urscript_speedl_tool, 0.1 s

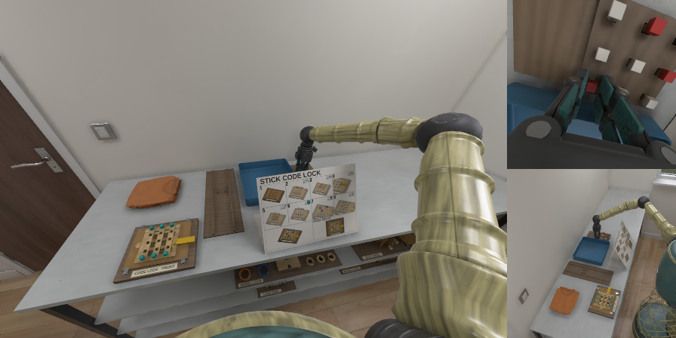R 280 603 793, 0 100 0, 19 0 -98, 22. Base. Camera 1501, 0 60 80, 100 0 0

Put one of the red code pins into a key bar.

speedl(in_tool([-0.007, -0.006, 0.006, 0.00, 0.00, 0.00]), a=5)
rq_move(255)
set_base([0.000, 0.000, 0.00])
